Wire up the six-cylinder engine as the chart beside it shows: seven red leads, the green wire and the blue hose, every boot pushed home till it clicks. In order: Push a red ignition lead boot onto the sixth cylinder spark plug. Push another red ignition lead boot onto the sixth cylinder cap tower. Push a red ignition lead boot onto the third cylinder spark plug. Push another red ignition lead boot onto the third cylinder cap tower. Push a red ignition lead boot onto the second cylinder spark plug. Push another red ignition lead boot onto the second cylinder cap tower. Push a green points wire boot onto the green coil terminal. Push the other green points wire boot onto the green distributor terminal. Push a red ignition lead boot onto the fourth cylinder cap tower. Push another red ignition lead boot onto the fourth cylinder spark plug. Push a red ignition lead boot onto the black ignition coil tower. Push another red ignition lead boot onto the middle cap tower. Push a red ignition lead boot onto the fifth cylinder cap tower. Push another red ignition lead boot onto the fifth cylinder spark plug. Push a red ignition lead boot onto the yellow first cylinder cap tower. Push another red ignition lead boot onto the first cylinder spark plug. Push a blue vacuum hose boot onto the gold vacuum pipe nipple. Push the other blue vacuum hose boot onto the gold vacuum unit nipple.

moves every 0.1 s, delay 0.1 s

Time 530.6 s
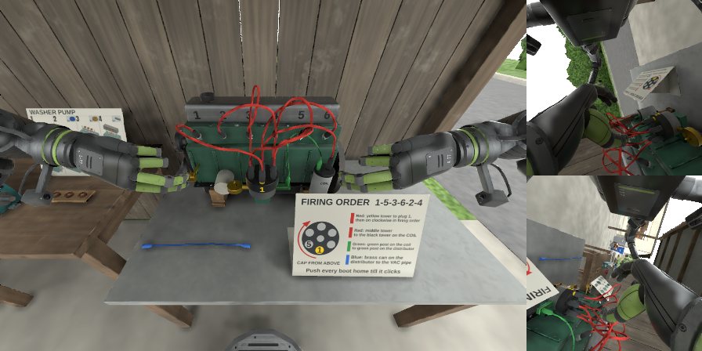C542 R548558318443550565424499435068t515505625i524588625m506588625r490540566l478539559e631561247 L452558320559550563426500568069t515495624i524412625m506412625r490460566l479461559e368562252 E500541

B484501500
hold
hold
hold
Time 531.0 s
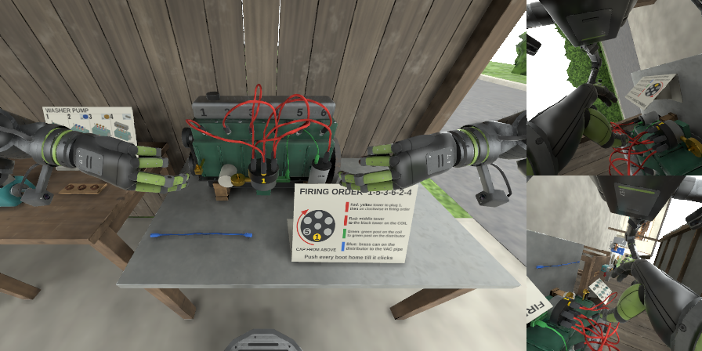C541 R548557320443549566424501435068t515505625i524588625m506588625r490540566l478539559e631561254 L452557321559549564426499568069t515495624i524412625m506412625r490460566l479461559e368563258 E500541

hold
hold
hold
hold
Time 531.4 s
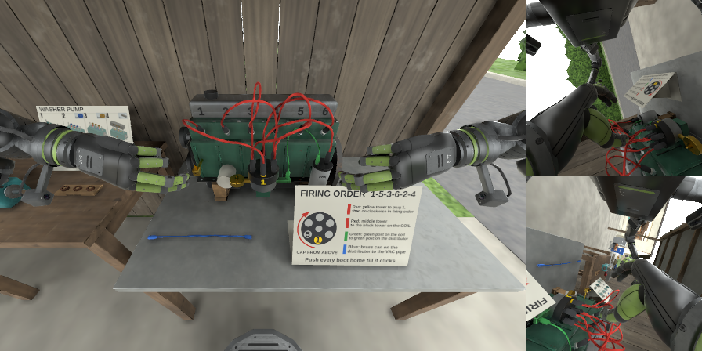C541 R548558319443549566424500435068t515505625i524588625m506588625r490540566l478539559e631561249 L452558320559550564426500568069t515495624i524412625m506412625r490460566l479461559e368562254 E500541

hold
hold
hold
L501499499
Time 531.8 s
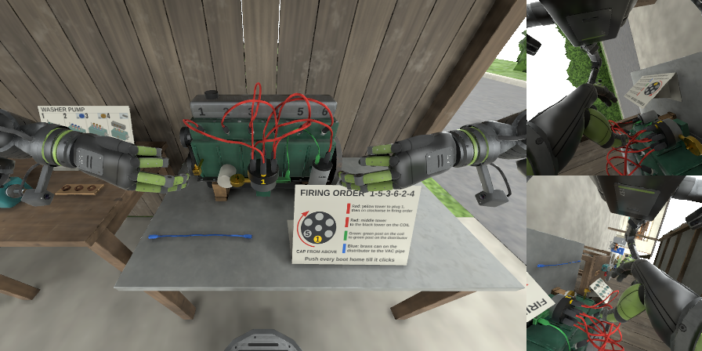C541 R548558319443549566424500435068t515505625i524588625m506588625r490540566l478539559e631561250 L452558320559550564426500568069t515495624i524412625m506412625r490460566l479461559e368562254 E500541

L503498500499499498500
L507498502498499495500
L511499504497498492500
L515498507495497489500e502504505
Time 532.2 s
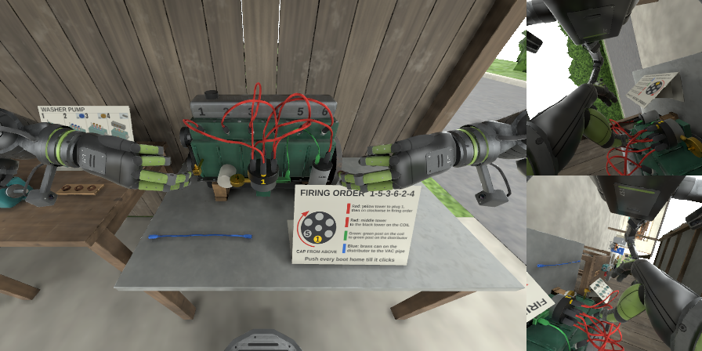C541 R548558319443549566424500435068t515505625i524588625m506588625r490540566l478539559e631561250 L454558321560549564426503567069t515495624i524412625m506412625r490460566l479461559e368563256 E500541

L517497509493496487500e502504506
L519497511492495485500e502506506
L521498513490493483500e503509507
L522500515488492481500e506510511
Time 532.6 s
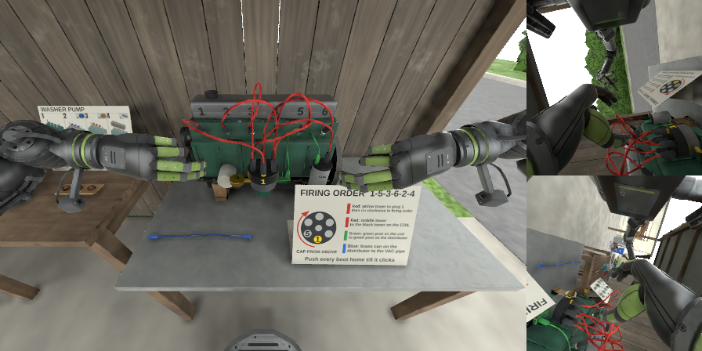C541 R548558319443549566424500435068t515505625i524588625m506588625r490540566l478539559e631561250 L461557325565544563425524561069t515495624i524412625m506412625r490460566l479461559e369565258 E500541

L521502518486490481500e506510511
L520505521483488480500e506513510
L519509523481487480500e507513511
L517516524479486481500e508513512
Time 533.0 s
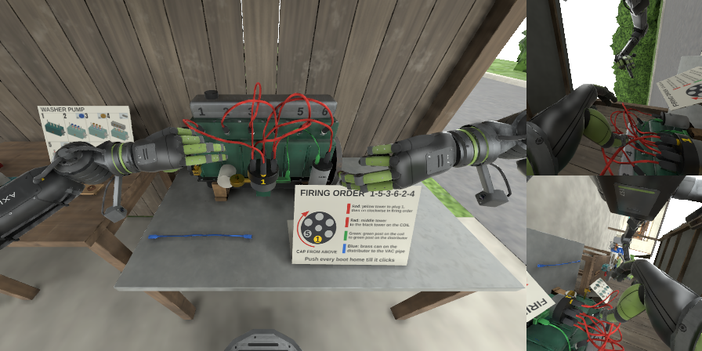C541 R548558319443549566424500435068t515505625i524588625m506588625r490540566l478539559e631561250 L471558333567539563429557541069t515495624i524412625m506412625r490460566l479461559e372570263 E500541

L515522525477484483500
L513531525474482484500
L511539522473482486500
L510547518472481489500
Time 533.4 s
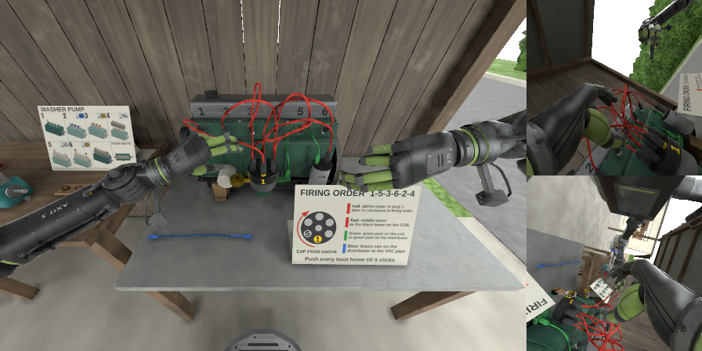C541 R548557319443549566424500435068t515505625i524588625m506588625r490540566l478539559e631561250 L477568345563544564442581500069t515495624i524412625m506412625r490460566l479461559e376576268 E500541

L509554512471481493500
L507559505471481496500
L505563499472482499500
L503565491473483501500
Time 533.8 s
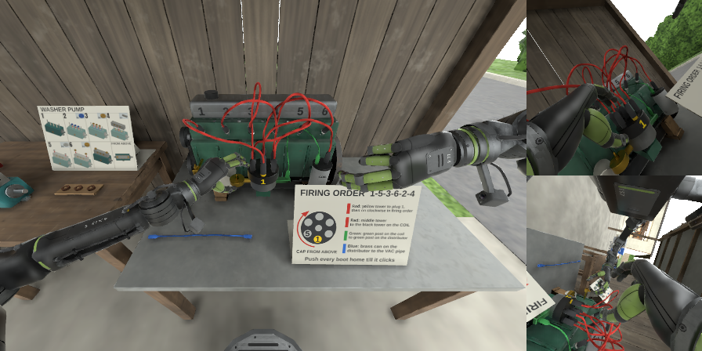C541 R548558319443549566424500435068t515505625i524588625m506588625r490540566l478539559e631561250 L481592351552564557459577451069t515495624i524412625m506412625r490460566l479461559e381582273 E500541

L501564484473484504500
L499562477475485506500e512512507
L497557473477487508500e511509508
L495550471479488509500e511509507
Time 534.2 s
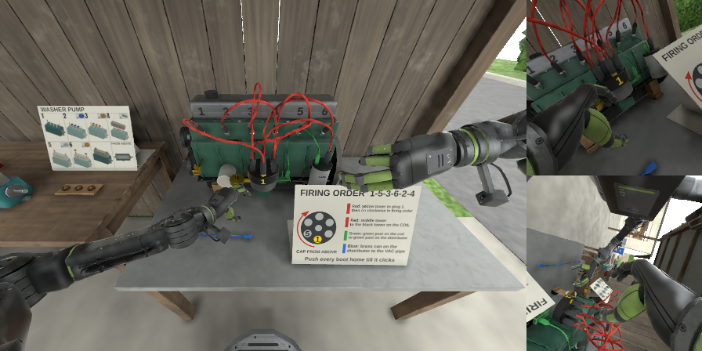C541 R548558319443549566424500435068t515505625i524588625m506588625r490540566l478539559e631561250 L481622344537585537473548417069t515495624i524412625m506412625r490460566l479461559e386589276 E500541

L494544470481490509500e510509506
L494537470484492509500e509508505
L493530472486494509500e508507504
L493523475489495508500e507504504
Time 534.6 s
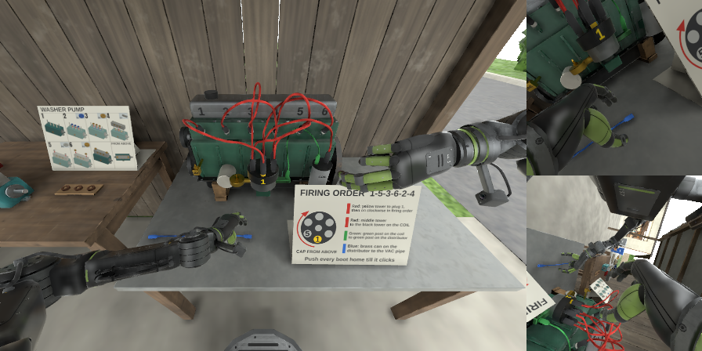C541 R548558319443549566424500435068t515505625i524588625m506588625r490540566l478539559e631561250 L478642330521597516482520404069t515495624i524412625m506412625r490460566l479461559e390592278 E500541

L494518480492496507500
L496512486494497505500
L497506491496499503500
L498502496
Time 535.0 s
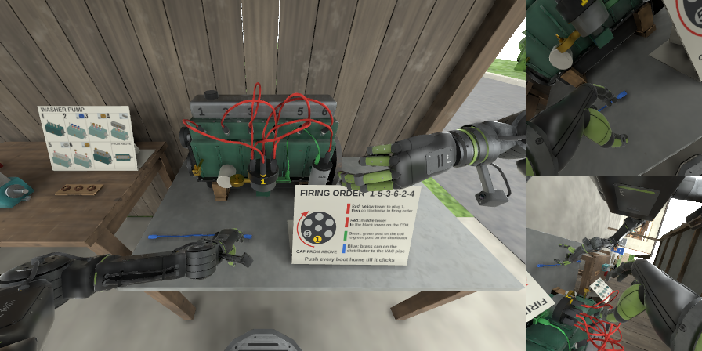C541 R548558319443549566424500435068t515505625i524588625m506588625r490540566l478539559e631561250 L475651321510599504487505401069t515495624i524412625m506412625r490460566l479461559e392595279 E500541

hold
L499499499500500500500
hold
L500499500t500496500i500503500m500504500
L500500508500499502500t500488500i500512500m500512500
L500501520500499503500t500488500i500512500m500512500
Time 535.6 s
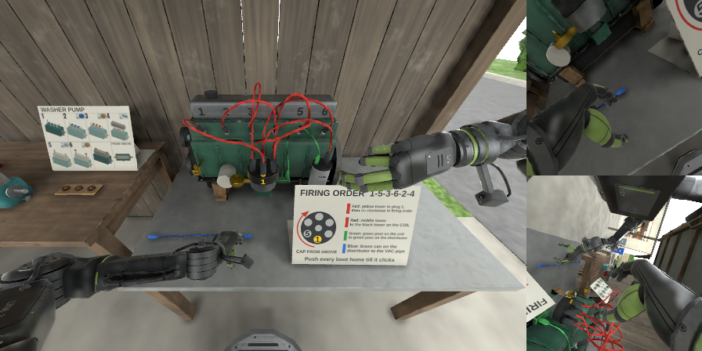C541 R548558319443549566424500435068t515505625i524588625m506588625r490540566l478539559e631561250 L475652321509600502487503401067t515494624i524412625m506413625r490460566l479461559e393595279 E500541

L501498531t500489500i500512500m500512500
L501492538500500501500t500490500i500511500m500510500e509490517
L500496537500500499500t500491500i500505500m500505500e508491515
L500505532501500498500t500497500i500504500m500504500
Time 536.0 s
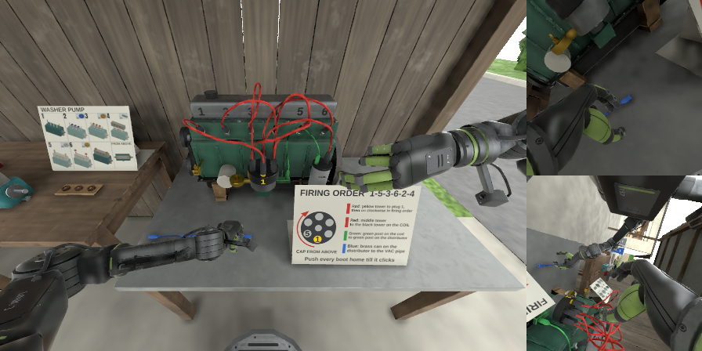C541 R548558319443549566424500435068t515505625i524588625m506588625r490540566l478539559e631561250 L476651333506600502488502401037t515480624i524428626m506428625r490460566l479461559e397593285 E500541

L500512520501500498500t500497500
L500514509t501497499i499504499m500503499r500500499
L499511502500500499500t500498500i500501500m500501500r499500500
Lr499500500
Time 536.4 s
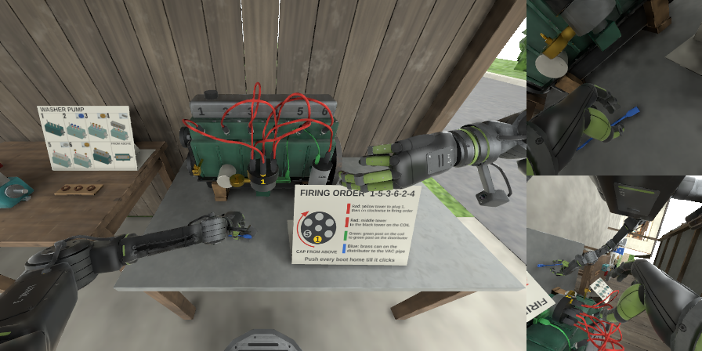C541 R548558319443549566424500435068t515505625i524588625m506588625r490540566l478539559e631561250 L476655343508600502488503401027t515475624i524432625m506432625r490460566l479461559e400594287 E500541

Lr500500501
Lr501500500
L500500499
L505505502
L512512505
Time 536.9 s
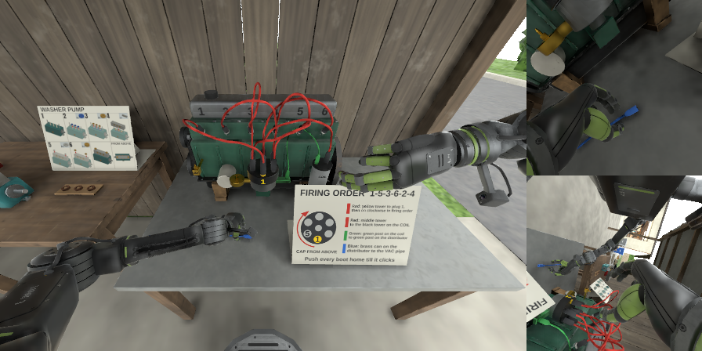C541 R548558319443549566424500435068t515505625i524588625m506588625r490540566l478539559e631561250 L476657343508600502488503401027t515474624i524432626m506432625r490460566l479461559e400594287 E500541

L514515505501500499500
L511514503501499499500
L507511501
L504508500
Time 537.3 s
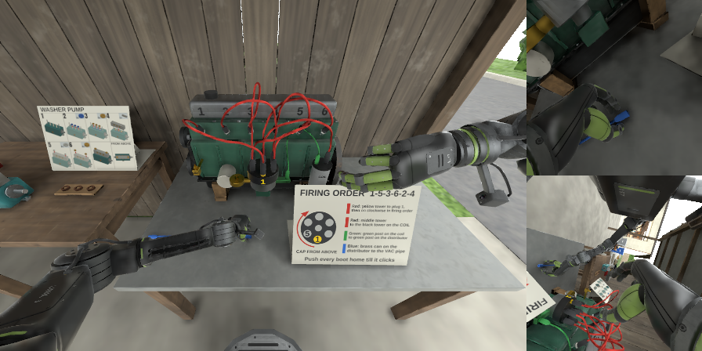C541 R548558319443549566424500435068t515505625i524588625m506588625r490540566l478539559e631561250 L481663345509600502489503401027t515474624i524432626m506432625r490460566l479461559e405598288 E500541

L501505499
hold
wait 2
L499500500
L499502500
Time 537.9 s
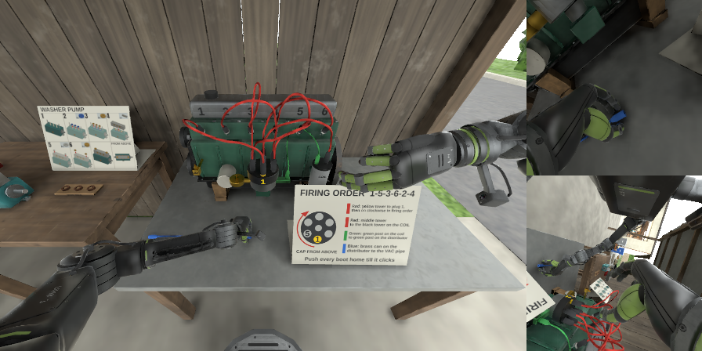C541 R548558319443549566424500435068t515505625i524588625m506588625r490540566l478539559e631561250 L482665345509600502489503401027t515474624i524432626m506432625r490460566l479461559e407600288 E500541

L500502499
L499499499
Lt501500500
hold
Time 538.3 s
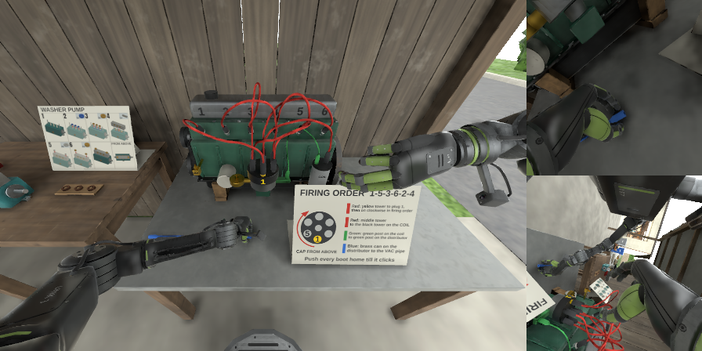C541 R548558319443549566424500435068t515505625i524588625m506588625r490540566l478539559e631561250 L482665345509600502489503401026t514474624i524432626m506432625r490460566l479461559e407600288 E500541

hold
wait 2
Lt500495500i500506500m500505500
hold
Lt500495500i500506500m500505500
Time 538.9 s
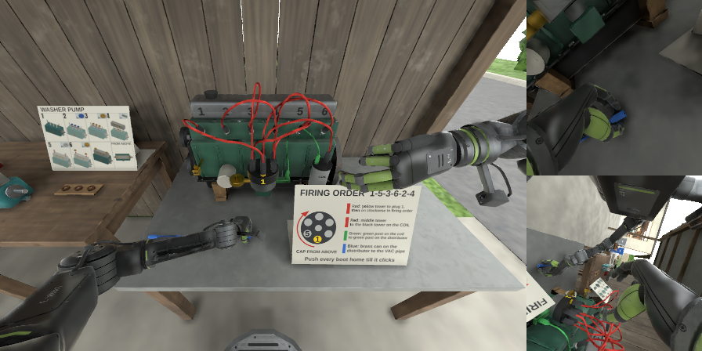C541 R548558319443549566424500435068t515505625i524588625m506588625r490540566l478539559e631561250 L482665345509600502489503401025t515473624i524434626m506434625r490460566l479461559e407600288 E500541

Lt500496500i500506500m500505500
Lt500496500i500506500m500505500
Lt500496500i500506500m500505500
Lt500500499i499501499m500505500
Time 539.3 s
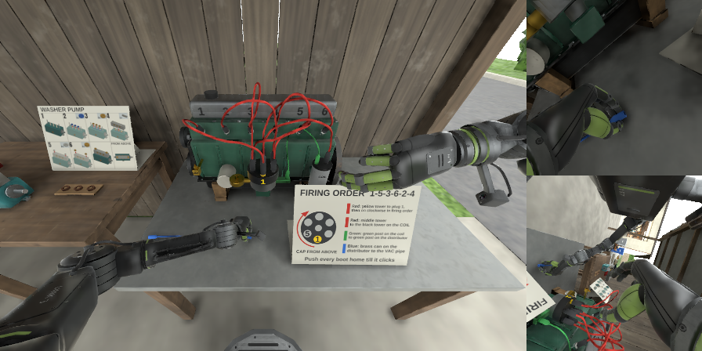C541 R548558319443549566424500435068t515505625i524588625m506588625r490540566l478539559e631561250 L482665345509600502489503401012t515468625i524441626m506440625r490460566l479461559e407600288 E500541

Lt500494498i499504498m500502499
Lt501487496i498506497m500504497r500500497l500500498
Lt502481494i499508497m500505496l501500497
Lt502483495m500506497r500500497
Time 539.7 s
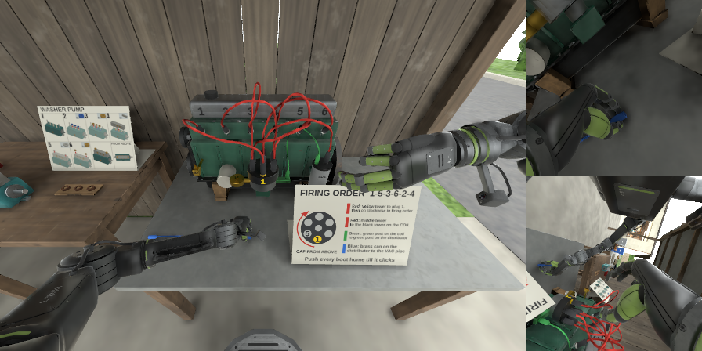C541 R548558319443549566424500435068t515505625i524588625m506588625r490540566l478539559e631561250 L482665345509600502489503401010t515468624i524443625m506442625r490460565l479461559e407600288 E500541

L500500499r500500497l501499498
Lm499507497l500500498
Lr500500497l500500498
hold
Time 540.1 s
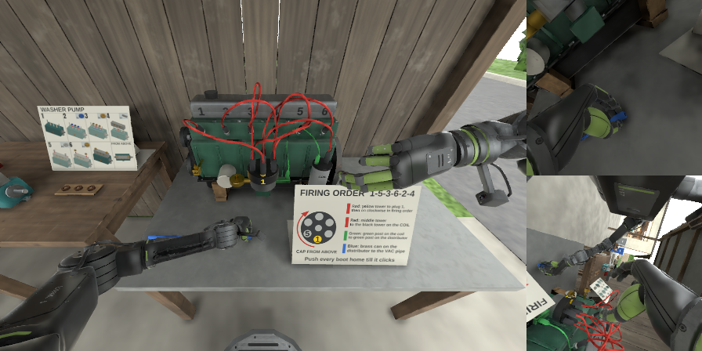C541 R548558319443549566424500435068t515505625i524588625m506588625r490540566l478539559e631561250 L482665345509600503489504401009t515466624i525443625m507442625r491460561l479460555e407600288 E500541

Lr499500497l500499498
hold
hold
R499502499t500507500i500490500m500490500 L499489498502503497500t503483494i498509497m500508496r500499498l500499498
R498508498t500510500i500487500m500488500 L500478497504507493500t503482494
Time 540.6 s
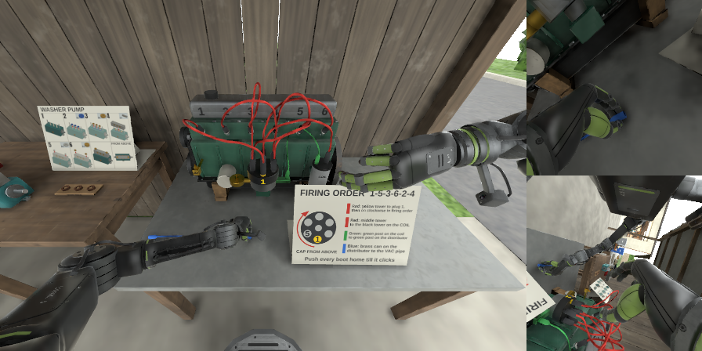C541 R548558319443549566424500435068t515505625i524588625m506588626r490540566l478539559e631561250 L483665345510599503488504401009t515466624i525443625m506442625r490460558l478459553e407600288 E500541

R496518497500502503500t500510500i500488500m500488500 L501468496506509490500r500499499
R494529496500504506500t500509500i500489500m500489500 L503462493507511488500i497510497r500498499
R492538495500507509500t500509500i500495500m500495500 L505460491507511486500e476484491
R490543495500508510500t500509500i500495500m500495500 L507459491506511486500
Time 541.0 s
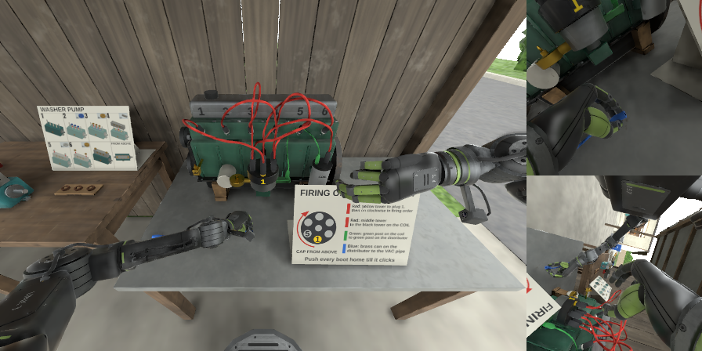C541 R546567318443546568422495438039t515517625i524572625m506572626r490540566l478539559e632559244 L484651343526596509476515404009t515466624i524443626m507442625r490458556l478459551e399596284 E500541

R487547495500508510500t500504499i499497500m500496499r500500499 L508460491506511486500
R484550495499508509500t500503500i500498500m500498500r500501500 L508460491506510485500
R482549495499508507500t500501500 L507462490506510485500
R479549494499507506500 L507462490506510485500
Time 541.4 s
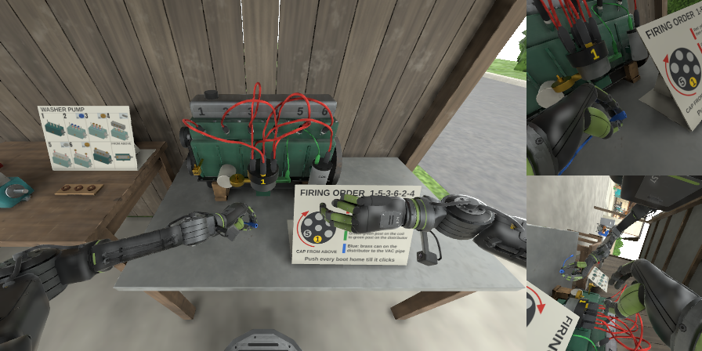C541 R541588317445538574417482448030t515524625i524568625m506569625r490540566l478539559e633557238 L489633339547587512466530411009t515466624i524443626m507442625r490458556l478459551e390590280 E500541

R476548494499506505500 L507463490506509485500
R474547494499506503500r500499500 L508463490505509485500
R472545494499505501500 L508464489505509485500
R470543494499505499500 L506463490506508485500
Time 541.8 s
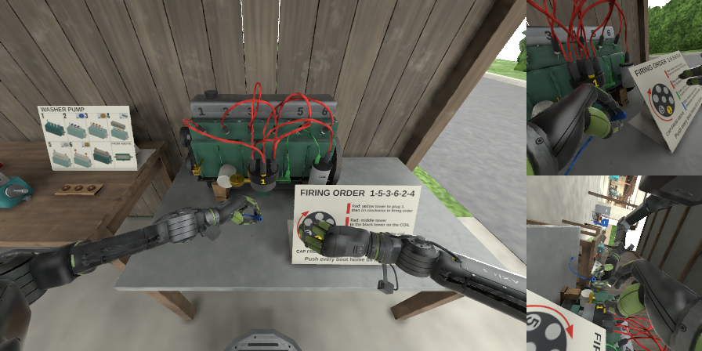C541 R530609315450536579413476456029t515524625i524568625m506569626r490540566l478539559e630573242 L493617335567574510463545419009t515466624i524443626m507442625r490458556l478459551e385587277 E500541

R468541494498505498500 L506465489506507484500
R466539494498504496500 L506465490506507484500
R464537495499503494500 L506466490506507484500
R464534496499502493500 L505467491506507484500
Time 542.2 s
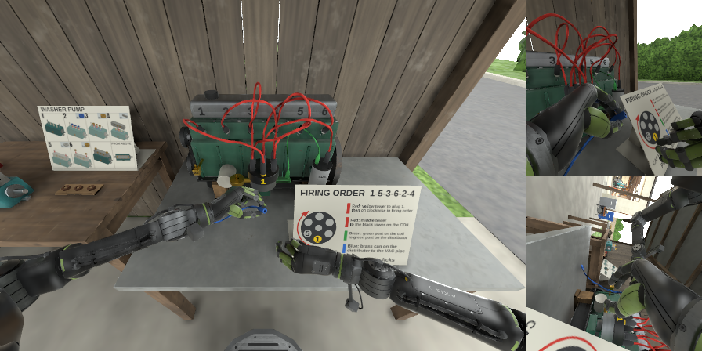C541 R516627313457539581410479462029t515524625i524568625m506569626r490540566l478539559e623591247 L497601331583556508466560428009t515466624i524443626m507442625r490458556l478459551e384587274 E500541

R464530497498502492500 L504470491507507483500
R464527498498502491500e472517536 L504471492507506483500
R465524499499501489500e470514536 L503473492507505483500
R467521499499501489500e468511536 L502476492507505483500
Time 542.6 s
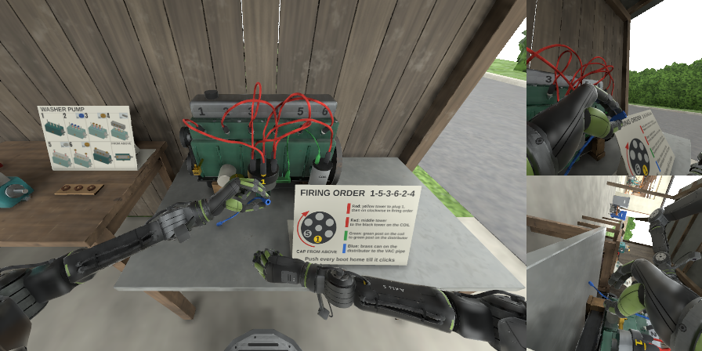C541 R501641313465545582407489466029t515524625i524568625m506569626r490540566l478539559e612600261 L499587327594533504476574437009t515466624i524443626m507442625r490458556l478459551e385592271 E500541

R471516501499501491500e470508530 L500480493507505484500
R477512503499500494500 L499484495507505484500e514519497
R485508504500500497500 L498489496506504486500
R492505504 L495495497505503489500
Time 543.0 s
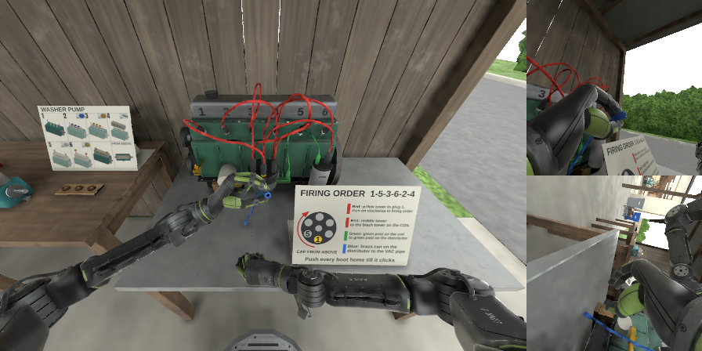C541 R490648314471550582406500467029t515524625i524568625m506569626r490540566l478539559e600605274 L499579325600509499491584446009t515466624i524443626m507442625r490458556l478459551e390600270 E500541

L480497498503501494500
L464499499
L457499499
L458500499
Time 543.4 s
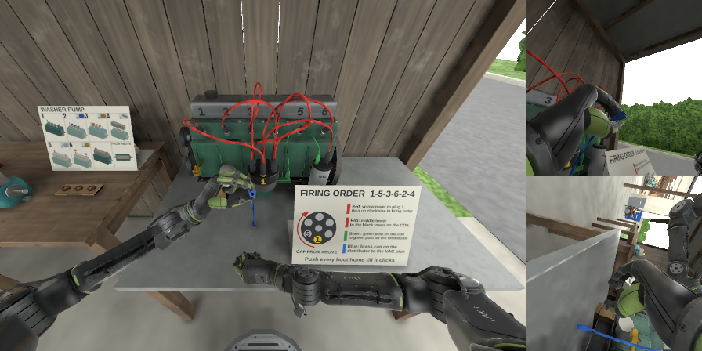C541 R489649315472550582406500467029t515524625i524568625m506569626r490540566l478539559e597606275 L488578324600502498497586450009t515466624i524443626m507442625r490458556l478459551e388600266 E500541

L462499500
L466499500
L472499499
L479499499
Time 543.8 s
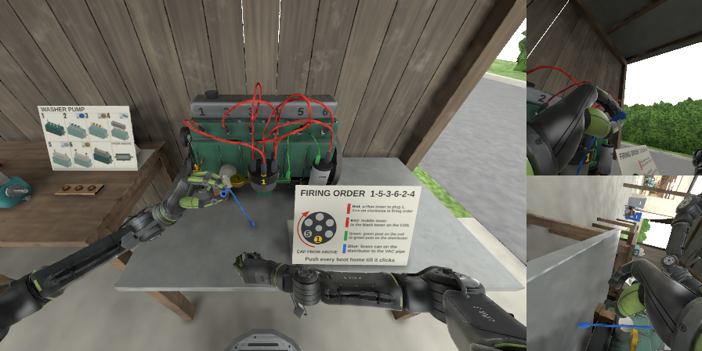C541 R489649315472550582406500467029t515524625i524568625m506569626r490540566l478539559e597606275 L472578325600502498497586449009t515466624i524443626m507442625r490458556l478459551e379592259 E500541

L489499499
L497499499
hold
hold
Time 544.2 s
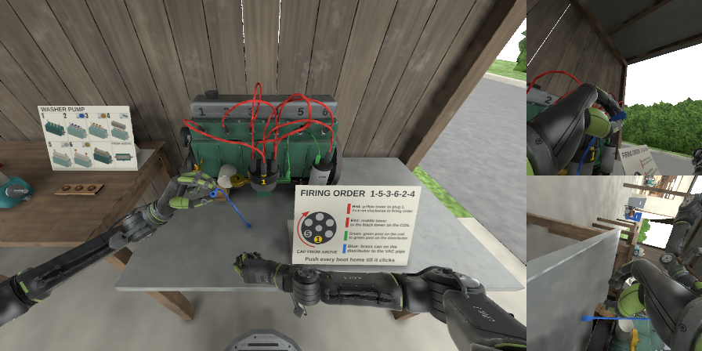C541 R489649315472550582406500467029t515524625i524568625m506569626r490540566l478539559e597606275 L467578325600502498497586449009t516466624i524443626m507442625r490458556l478459551e377589257 E500541

hold
hold
L502498499
hold
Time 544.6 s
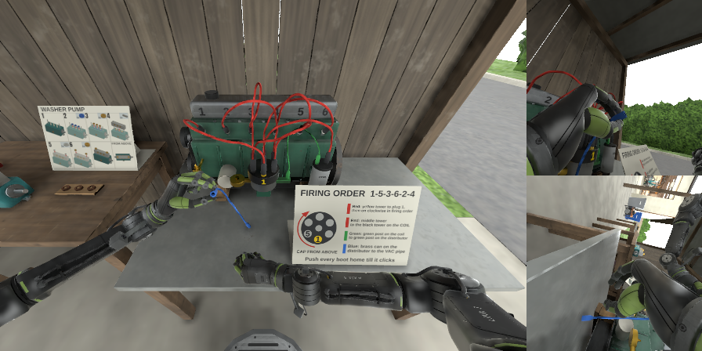C541 R489649315472550582406500467029t515524625i524568625m506569626r490540566l478539559e597606275 L467578325600502497497586449009t516466624i524443626m507442625r490458556l478459551e377589257 E500541

L502499499
hold
hold
hold
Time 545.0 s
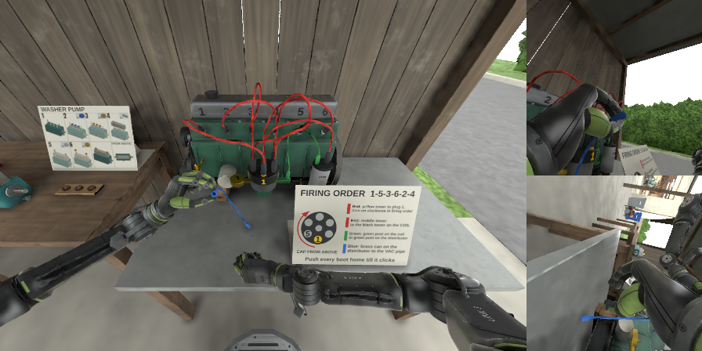C541 R489649315472550582406500467029t515524625i524568625m506569626r490540566l478539559e597606275 L468578325600502497497586449009t516466624i524443626m507442625r490458556l478459551e377589257 E500541

hold
Lt501482493m499507497
hold
hold
hold
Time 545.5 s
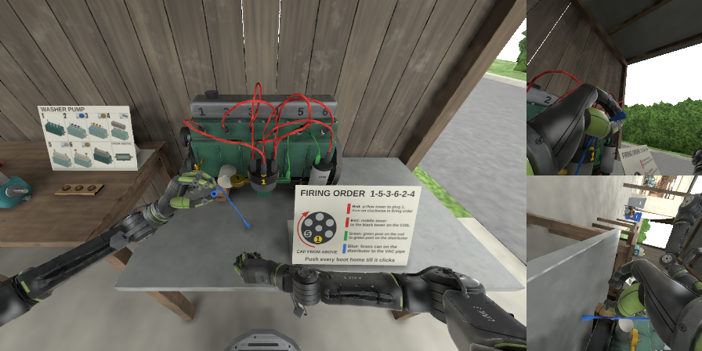C541 R489649315472550582406500467029t515524625i524568625m506569626r490540566l478539559e597606275 L468578325600502497497586449009t515466624i524443626m506442625r490458556l478459551e377589257 E500541

hold
hold
hold
hold
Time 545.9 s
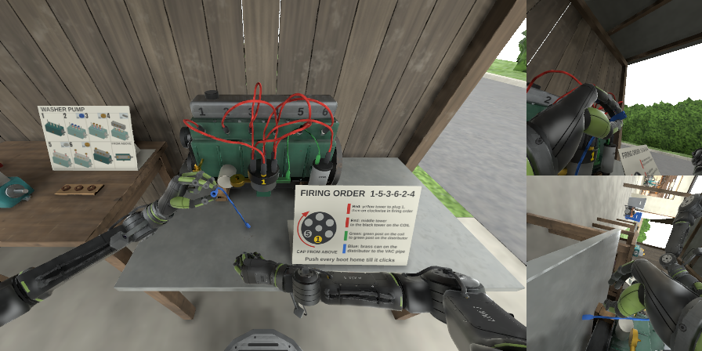C541 R489649315472550582406500467029t515524625i524568625m506569626r490540566l478539559e597606275 L468578325600502497497586449009t515466624i524443626m506442625r490458556l478459551e377589257 E500541

hold
hold
hold
hold
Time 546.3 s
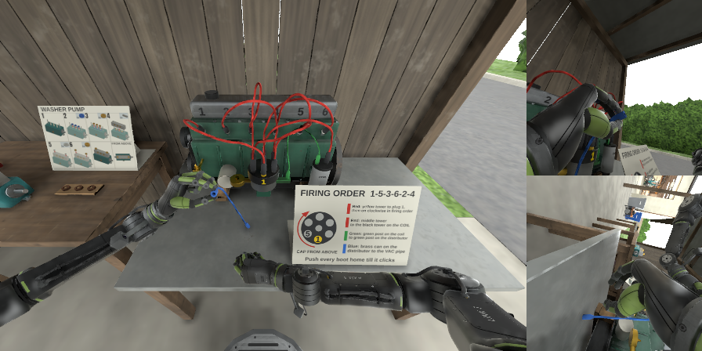C541 R489649315472550582406500467029t515524625i524568625m506569626r490540566l478539559e597606275 L468578325600502497497586449009t515466624i524442626m506442625r490458556l478459551e377589257 E500541

hold
hold
hold
hold
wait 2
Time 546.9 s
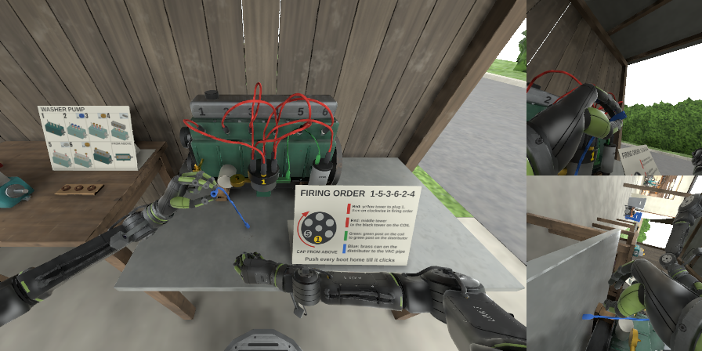C541 R489649315472550582406500467029t515524625i524568625m506569626r490540566l478539559e597606275 L468578325600502497497586449009t515466624i524442626m506442625r490458556l478459551e377589257 E500541

hold
hold
Lt501483495
hold
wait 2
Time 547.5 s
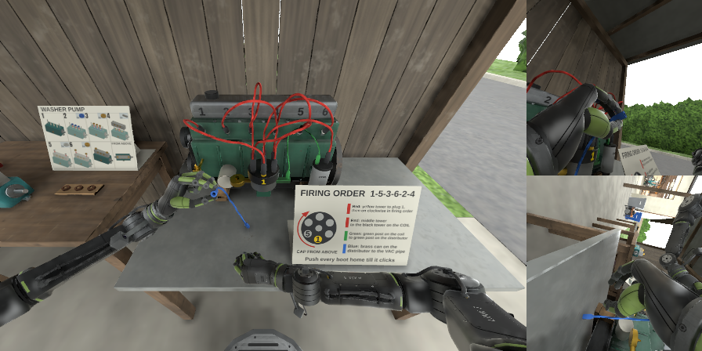C541 R489649315472550582406500467029t515524625i524568625m506569626r490540566l478539559e597606275 L468578325600502497497586449009t515466624i524443626m506442625r490458556l478459551e377589257 E500541

hold
hold
hold
hold
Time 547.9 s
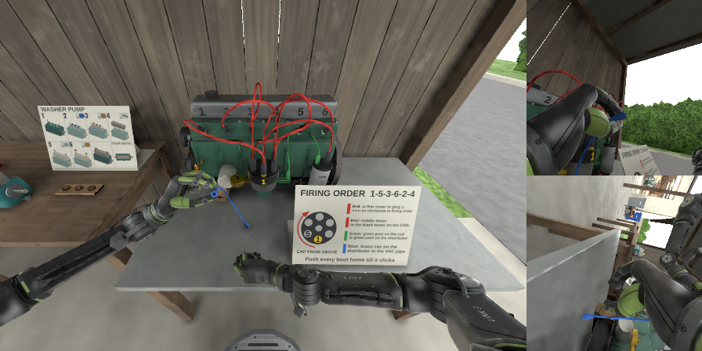C541 R489649315472550582406500467029t515524625i524568625m506569626r490540566l478539559e597606275 L468578325600502497497586449009t514466624i523443626m506442625r490458556l478459551e377589257 E500541

hold
hold
hold
hold
